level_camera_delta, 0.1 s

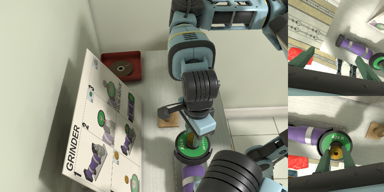R 89 698 456, -1 100 0, -40 0 92, 31. L 87 585 168, 0 100 0, -23 0 97, 110. Base. Camera 840, -5 75 66, 100 7 0

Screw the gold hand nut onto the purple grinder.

R500505500500500500470 L500500500 B500500500
